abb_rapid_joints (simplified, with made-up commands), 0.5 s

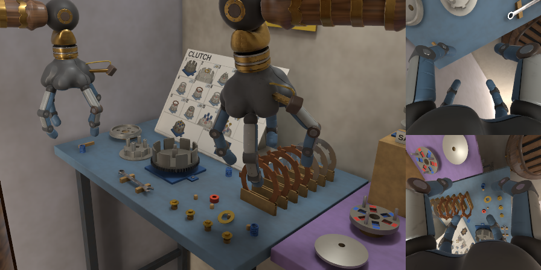R joints 42 69 -112 128 49 -93 -10, 501 -102 996, 20 -11 -97, -18 97 -14, 122, tips 0 -75 179, 66 0 179, 0 66 179, -66 0 179. L joints 85 61 -105 108 58 -87 118, 538 460 938, 0 0 -100, 0 -100 0, 120, tips 0 75 179, 65 0 179, 0 -65 179, -65 0 179. Torso joints 515. Base. Camera -146 -354 1307, 80 48 -36, 52 -86 1
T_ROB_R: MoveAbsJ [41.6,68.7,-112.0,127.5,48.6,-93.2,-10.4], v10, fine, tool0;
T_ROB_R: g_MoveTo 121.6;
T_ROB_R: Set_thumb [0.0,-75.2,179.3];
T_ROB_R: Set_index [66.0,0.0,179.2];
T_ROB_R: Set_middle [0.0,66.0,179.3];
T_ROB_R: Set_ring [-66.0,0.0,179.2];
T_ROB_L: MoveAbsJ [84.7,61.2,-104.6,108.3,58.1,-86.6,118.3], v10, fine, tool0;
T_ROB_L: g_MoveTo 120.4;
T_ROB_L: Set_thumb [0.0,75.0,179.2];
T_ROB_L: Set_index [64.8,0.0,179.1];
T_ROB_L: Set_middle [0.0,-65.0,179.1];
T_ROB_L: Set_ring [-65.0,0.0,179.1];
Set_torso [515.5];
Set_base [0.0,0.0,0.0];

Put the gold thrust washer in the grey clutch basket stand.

T_ROB_R: MoveAbsJ [28.4,61.9,-117.6,114.7,36.8,-91.2,-8.7], v300, fine, tool0;
T_ROB_R: g_MoveTo 78.7;
T_ROB_R: Set_thumb [0.0,-53.6,179.3];
T_ROB_R: Set_index [41.9,0.0,179.3];
T_ROB_R: Set_middle [0.0,41.9,179.3];
T_ROB_R: Set_ring [-42.0,0.0,179.3];
T_ROB_L: MoveAbsJ [84.8,61.2,-104.7,108.5,58.0,-86.6,118.5], v10, fine, tool0;
T_ROB_L: g_MoveTo 85.0;
T_ROB_L: Set_thumb [0.0,53.1,179.2];
T_ROB_L: Set_index [48.9,0.0,179.1];
T_ROB_L: Set_middle [0.0,-49.2,179.2];
T_ROB_L: Set_ring [-49.2,0.0,179.1];
Set_base [0.1,-0.1,0.0];
